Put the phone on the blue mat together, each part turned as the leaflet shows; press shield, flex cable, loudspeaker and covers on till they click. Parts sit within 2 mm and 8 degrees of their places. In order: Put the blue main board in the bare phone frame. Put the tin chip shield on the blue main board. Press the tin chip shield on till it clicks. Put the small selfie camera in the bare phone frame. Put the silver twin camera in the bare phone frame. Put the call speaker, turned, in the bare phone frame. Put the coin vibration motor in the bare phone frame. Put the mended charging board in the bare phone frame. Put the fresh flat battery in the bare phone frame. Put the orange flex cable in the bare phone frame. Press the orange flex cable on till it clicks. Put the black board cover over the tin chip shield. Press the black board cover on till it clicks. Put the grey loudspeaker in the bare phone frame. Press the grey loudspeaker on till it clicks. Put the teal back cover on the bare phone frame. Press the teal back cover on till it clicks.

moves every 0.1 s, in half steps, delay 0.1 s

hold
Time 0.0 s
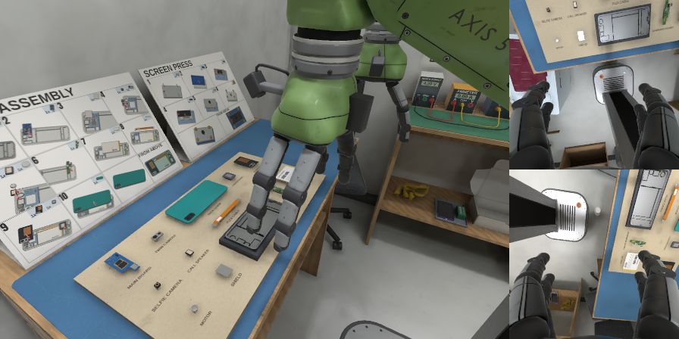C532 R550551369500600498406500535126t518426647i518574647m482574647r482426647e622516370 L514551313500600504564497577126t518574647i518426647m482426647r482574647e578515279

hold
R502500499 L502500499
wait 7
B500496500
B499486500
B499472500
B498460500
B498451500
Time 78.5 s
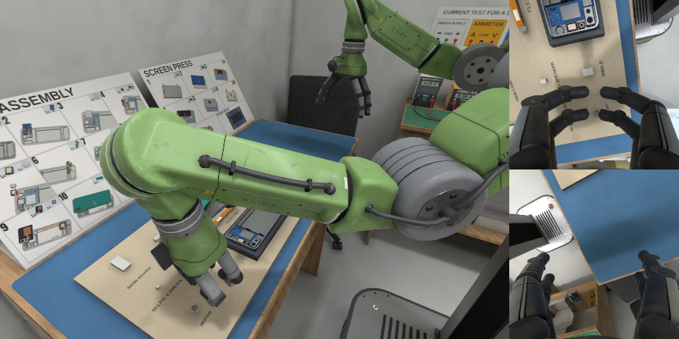C532 R564565445499600499437500577126t518426647i518574647m482574647r482426647e627530410 L479595314512598514578500438013t518515631i518486630m482485631r482515630e548547313

L496512491499482503500
L501506497
L503502501
L503500501
hold
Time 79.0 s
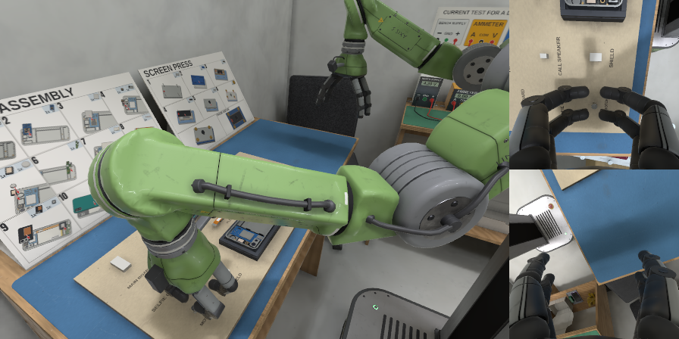C532 R564565445499600499437500577126t518426647i518574647m482574647r482426647e627530410 L477597311508598515587500451013t518515631i518486630m482485631r482515630e547548312

hold
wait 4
L503500501
L502502499
L504506498
L504508498
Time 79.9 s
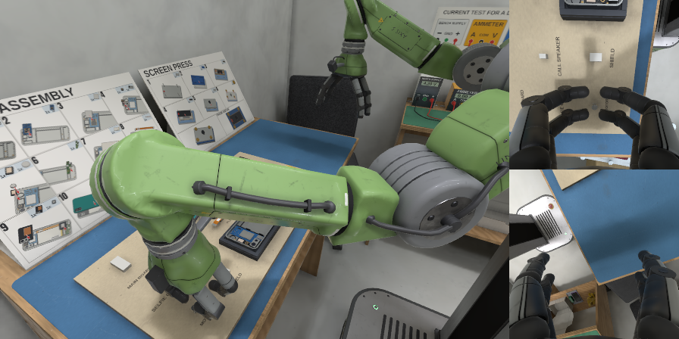C532 R564565445499600499437500577126t518426647i518574647m482574647r482426647e627530410 L477598311508598515587500451013t518515631i518486630m482485631r482515630e547548312

L504510498
L502508499
L502506499
L503502501
L503500501
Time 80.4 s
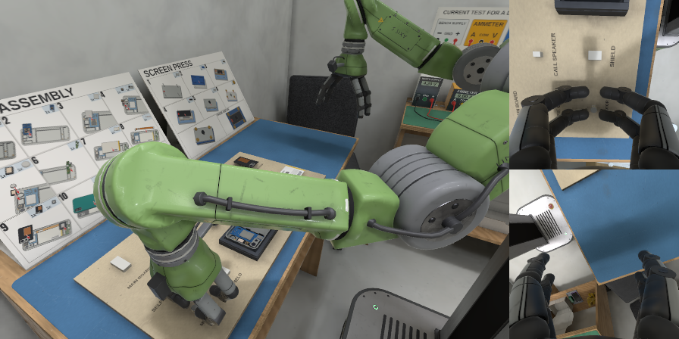C532 R564565445499600499437500577126t518426647i518574647m482574647r482426647e627530410 L477601311508598515587500451013t518515631i518486630m482485631r482515630e548549311

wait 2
Lt500496500i500503500m500503500r500498500
Lt500494500i500505500m500505500r500495500
Lm500505500
Lt500496500i500505500m500505500r500495500
Lt500497500i500505500m500505500r500495500
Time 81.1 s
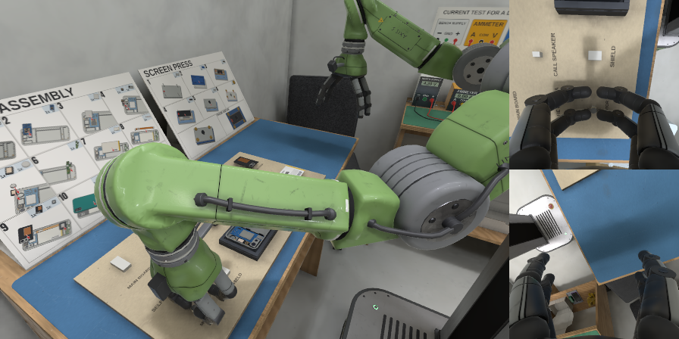C532 R564565445499600499437500577126t518426647i518574647m482574647r482426647e627530410 L477601311508598515587500451004t518509631i518489631m482489631r482511630e548549312

Lt500497500i500505500m500501500r500500499
Lt500499500i500502500m500502499r500499499
Lt500500498i500502498m500505497r500496497
Lt500500498r500495498
hold
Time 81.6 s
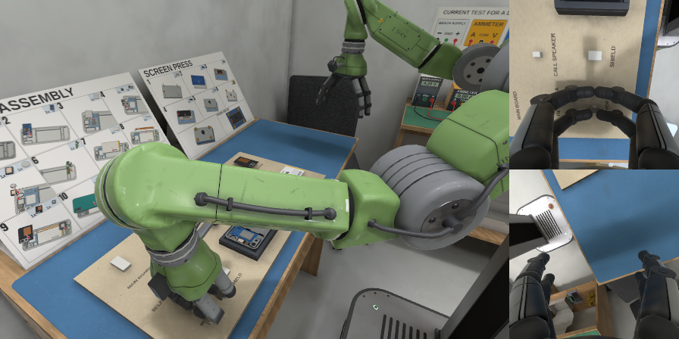C532 R564565445499600499437500577126t518426647i518574647m482574647r482426647e627530410 L477601311508598515587500451000t518507631i518493631m482491631r482511631e548549312

hold
L503494501t500499500
L503488501
L503476501
L503468503
